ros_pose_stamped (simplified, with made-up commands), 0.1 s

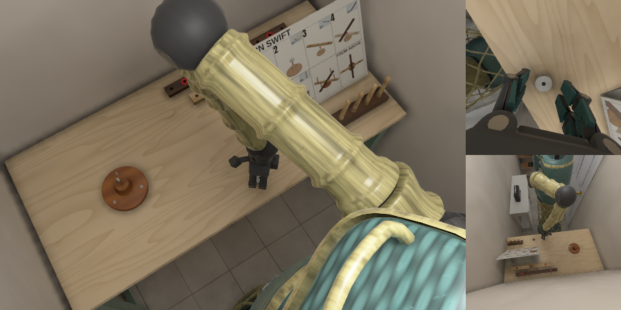R 479 -214 871, 0 0 -100, 68 -73 0, 60. Base. Camera 164 101 2116, 31 -22 -93, -62 -78 -2
pose: {position: {x: 0.4788, y: -0.2144, z: 0.8709}, orientation: {x: 0.930, y: 0.367, z: 0.002, w: 0.001}}
gripper: {position: 0.0605}
base: {forward: 0.0000, left: 0.0000, turn_left: 0.000}

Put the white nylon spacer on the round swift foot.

pose: {position: {x: 0.4780, y: -0.2149, z: 0.8617}, orientation: {x: 0.930, y: 0.367, z: 0.002, w: 0.001}}
